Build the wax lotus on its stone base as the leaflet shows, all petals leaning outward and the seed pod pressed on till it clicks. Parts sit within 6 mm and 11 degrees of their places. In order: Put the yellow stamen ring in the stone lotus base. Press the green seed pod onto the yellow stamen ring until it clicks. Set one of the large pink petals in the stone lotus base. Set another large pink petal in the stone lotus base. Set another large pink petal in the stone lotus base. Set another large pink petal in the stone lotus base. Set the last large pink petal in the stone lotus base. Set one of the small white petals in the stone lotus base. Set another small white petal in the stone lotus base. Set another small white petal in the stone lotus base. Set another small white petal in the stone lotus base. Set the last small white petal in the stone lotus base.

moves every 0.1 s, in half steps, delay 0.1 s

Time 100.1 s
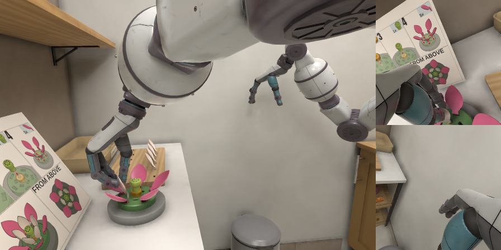C512 R586532521500600500434500575119t521486652i530630654m506630655e683561506 L453564390514599507592484536000t521451653i533434655m509434654e521479294

hold
L500500500
hold
hold
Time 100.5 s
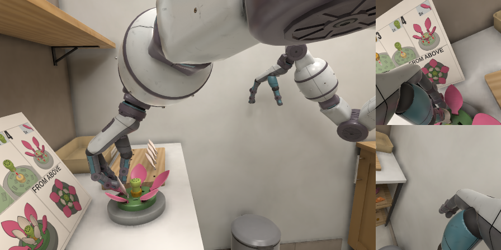C512 R586532521500600500434500575119t521486652i530630654m506630655e683561506 L453565390514599507592484536000t521451653i533434655m509434654e521480294

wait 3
Lt502489497i498508497m500504498
Lt501496499i499503499m500502499
L501500498t500501500i500499500m500499500
hold
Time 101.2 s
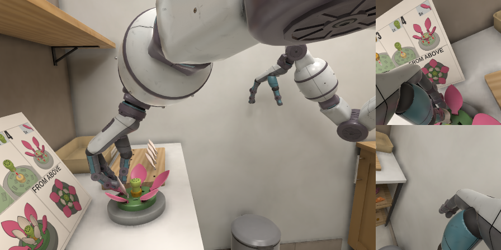C512 R586532521500600500434500575119t521486652i530630654m506630655e683561506 L453565390514599507592484536000t521452653i533434655m509433654e521480294

Li500499500m500499500
Lt500501500m500499500
Lt500502500i500498500m500498500
Lt500507500i500489501m500493500
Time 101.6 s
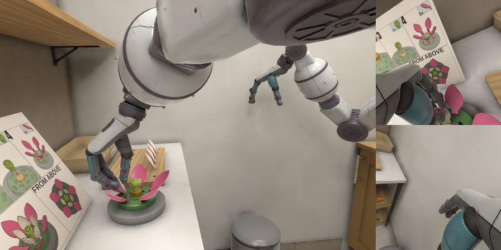C512 R586532521500600500434500575119t521486652i530630654m506630655e683561506 L453565389514599507592484536002t521454653i533432655m509431654e521480294

Lt501507500i500490499m500494500
Lt500504500i500495499
hold
Lt500499500
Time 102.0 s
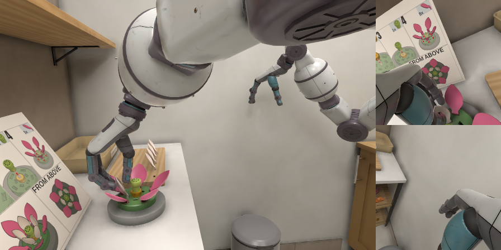C512 R586532521500600500434500575119t521486652i530630654m506630655e683561506 L453565389514599507592484536013t521459653i533425655m509425654e521480294

Li500501500
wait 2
L493468500t500503500i500497500m500497500
L487442508m500496500
L499452549501506496500t500503500
L512480596500512493500
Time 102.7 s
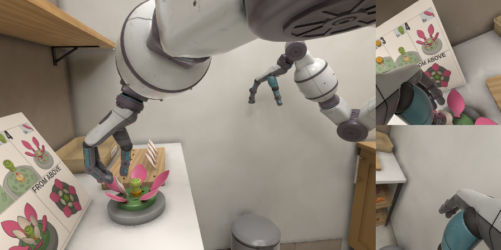C512 R586532521500600500434500575119t521486652i530630654m506630655e683561506 L451558390514599507592484536017t521461653i533423655m509423654e521479294

L517498622501516488500
L519508626502520487500e462490592
L519510623502522487500e466488597
L518508620503522485500e470492597
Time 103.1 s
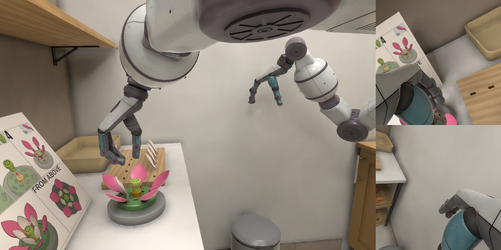C512 R586532521500600500434500575119t521486652i530630654m506630655e683561506 L456557417524597506594475523020t521462653i533422655m509421654e512476317

L521510617502518487500e474498603
L518510610502516491500
L514510589502510494500
L509516559501504496500
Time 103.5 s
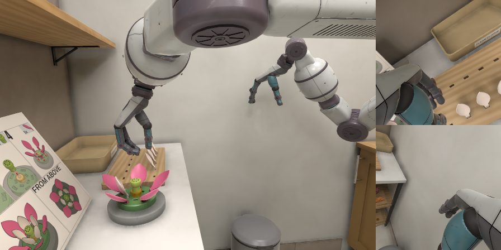C512 R586532521500600500434499575119t521486652i530630654m506630655e683561506 L460558439533594503594467511020t521462653i533422655m509421654e508476333

L504510528
L502502507502500501500
L500500497
hold
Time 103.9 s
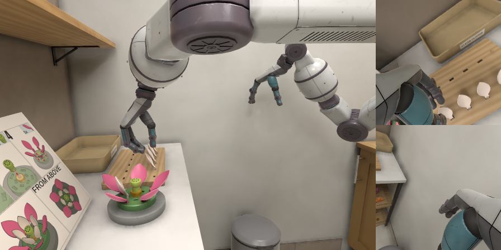C512 R586532521500600500434500575119t521486652i530630654m506630655e683561506 L461560447535594502593465509020t521462653i533422655m509421654e507478341

L500504500
L498520499
L497536498497500500500
L497540498e499508512
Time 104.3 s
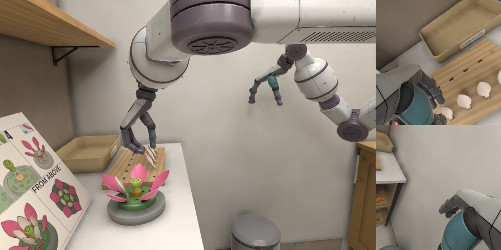C512 R586532521499600500434500575119t521486652i530630654m506630655e683561506 L461562447535594503593465509020t521462653i533422655m509421654e507478341

L498532499500500500500
L500518500
hold
hold
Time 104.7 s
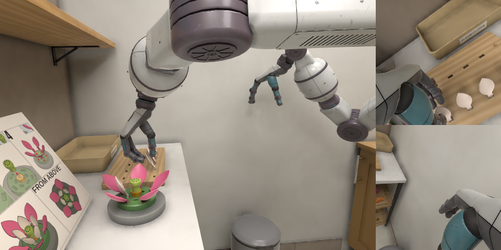C512 R586532521500600500434500575119t521486652i530630654m506630655e683561506 L460569447535594502593465509020t521462653i533422655m509421654e507480342

hold
Lt500498500i500502500m500501500
Lt500495500i500505500m500505500
Lt500495500i500505500
Lt500495500i500505500m500505500
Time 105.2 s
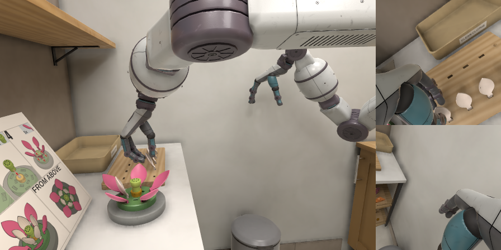C512 R586532521500600500434500575119t521486652i530630654m506630655e683561506 L461569447535594502593465509013t521458653i533426655m509425654e507480342

Lt500496500i500506500m500505500
Lt500496500i500505500m500505500
Lt500496500i500506500m500505500
Lt500496500i500505500m500505500
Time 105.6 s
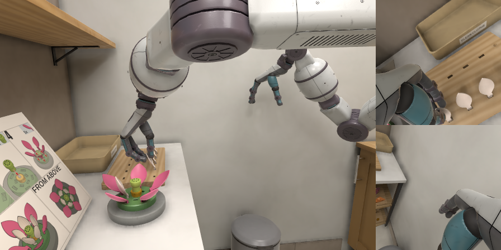C512 R586532521500600500434500575119t521486652i530630654m506630655e683561506 L461569447535594502593465509002t521454653i534432655m509431654e507480342

L500498500t500496500m500505500
L500492500t500497499i500502499m500501499
L498486499t501491497i499504498m500502498
L497478500t501487495i498505497m499503497
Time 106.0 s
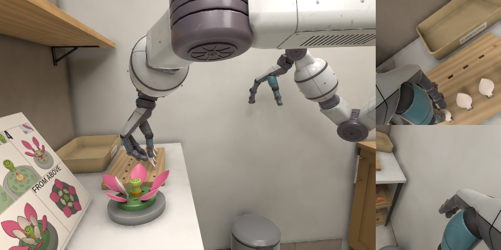C512 R586532521500600500434500575119t521486652i530630654m506630655e683561506 L460568447535594502593465509000t521453654i534434655m509433655e507480342

L497476500t501491497i499505498
L500484500t501491497i499506498m500505498
hold
hold
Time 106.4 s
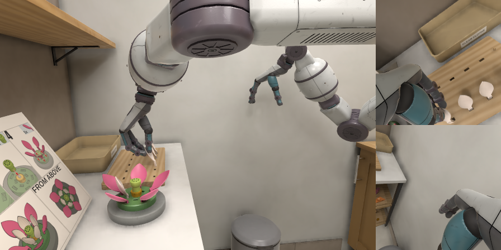C512 R586532521500600500434500575119t521486652i530630654m506630655e683561506 L460564447535594502593465509000t521451653i534434655m509433654e507479342

hold
L497468488500502500500
L495436469499508502500e505472464
L492424440500530507500i498506498
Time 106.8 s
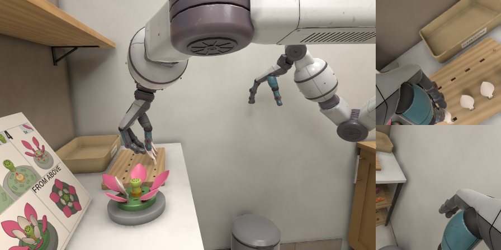C512 R586532521500600500434500575119t521486652i530630654m506630655e683561506 L459557444534594501594466507000t521451653i534434655m510433654e507476338

L490432416501554513500m499504498
L486446401503568517500
L484456397505574516500t502489497m499505498
L484470391507572515500t502488496i498507497m499506497
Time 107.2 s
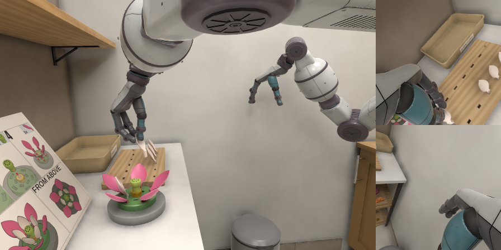C512 R586532521499600500434500575119t521486652i530630654m506630655e683561505 L456545423520597489590477462000t521451653i534434655m509433654e513475312

L485484389506564512500t502487496i498508497
L492526410505542506500
L498568439503518502500
L503578465
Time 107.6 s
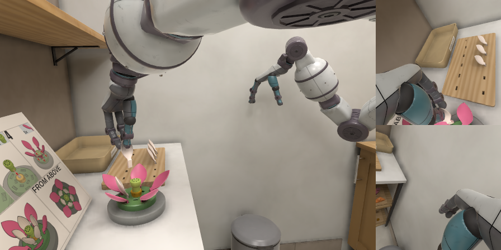C512 R587532521499600500434499575119t521486652i530630654m506630655e683561505 L454550404509599487573485434000t521451653i533434655m509434654e522479293

L509562482501502498500t502489496i499507497m500504498
L509534492t502491497i499506498m500503499
L504510495
hold
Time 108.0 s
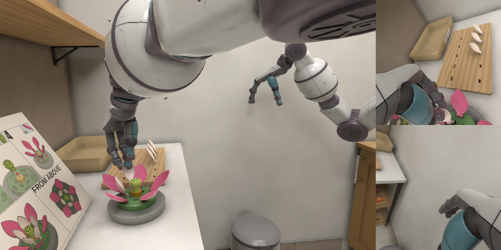C512 R586532521500600500434500575119t521486652i530630654m506630655e683561506 L455558401510599488573485433000t521451653i534434655m509433654e523480291

Lm500504498
L500502500
L500504500
L502508501502500501500
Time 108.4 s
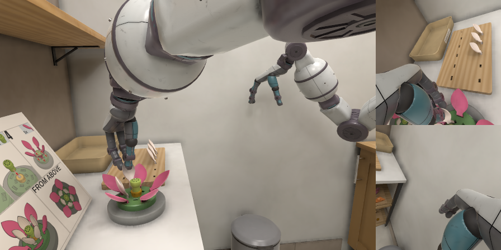C512 R586532521500600500434500575119t521486652i530630654m506630655e683561506 L455558401510599488573485433000t522451653i534434655m509433654e523480291

L502508501
L500508500
L500508500
L500508500
